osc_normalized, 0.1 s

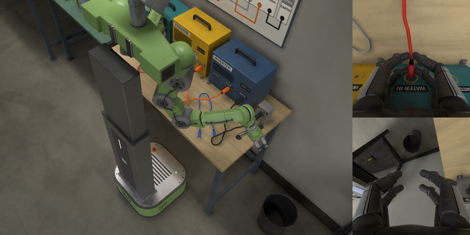R 331 -548 971, 29 -40 -87, 47 85 -23, 36, tips 18 -26 147, 18 26 146, -18 26 146, -18 -26 146. L 514 478 902, -3 -1 -100, 2 100 -1, 3, tips 19 9 148, 18 -10 147, -18 -12 146, -18 13 146. Base. Camera -564 -864 2337, 40 43 -81, 74 -67 1

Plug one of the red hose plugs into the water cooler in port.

[0.000, 0.000, 0.000, 0.000, 0.000, 0.000, 0.42, 0.000, 0.000, 0.000, 0.000, 0.000, 0.000, 0.000, 0.000, 0.000, 0.000, 0.000, 0.000, 0.000, 0.000, 0.000, 0.000, 0.000, 0.000, 1.00, 0.000, 0.000, 0.000, 0.000, 0.000, 0.000, 0.000, 0.000, 0.000, 0.000, 0.000, 0.000, 0.000, 0.000, 0.000]
